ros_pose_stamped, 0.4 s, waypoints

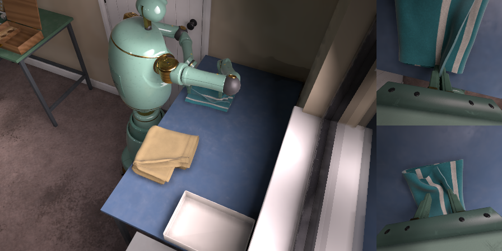R 404 -256 73, -1 0 -100, -76 -64 1, 40. L 264 -110 36, 0 -1 -100, -77 -64 1, 3. Base. Camera -404 -1280 1338, 31 55 -77, 87 -49 0
right_pose: {position: {x: 0.4040, y: -0.2556, z: 0.0727}, orientation: {x: 0.907, y: -0.421, z: -0.002, w: 0.002}}
right_gripper: {position: 0.0405}
left_pose: {position: {x: 0.2645, y: -0.1095, z: 0.0355}, orientation: {x: 0.906, y: -0.423, z: 0.000, w: 0.003}}
left_gripper: {position: 0.0027}
base: {forward: 0.0000, left: 0.0000, turn_left: 0.000}

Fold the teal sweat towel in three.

right_pose: {position: {x: 0.4300, y: -0.2640, z: 0.0737}, orientation: {x: 0.907, y: -0.422, z: -0.001, w: 0.003}}
right_gripper: {position: 0.0445}
left_pose: {position: {x: 0.2644, y: -0.1096, z: 0.0355}, orientation: {x: 0.906, y: -0.424, z: 0.000, w: 0.004}}
left_gripper: {position: 0.0000}
base: {forward: 0.0002, left: 0.0001, turn_left: 0.000}
